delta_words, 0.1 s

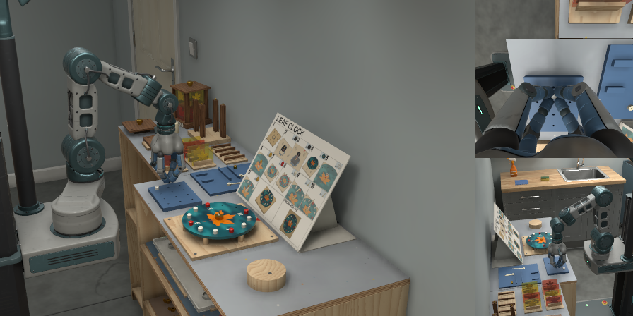R -230 828 1879, 0 100 0, 94 0 -35, 9, tips 0 -13 157, 14 0 157, 0 15 157, -14 0 157. Base. Camera 871, 0 38 93, 100 0 0

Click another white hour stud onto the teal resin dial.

R right 15 up 21 near 15 tipaway 0 close 9t500505497i492500496m500494497r508500496 B500500500
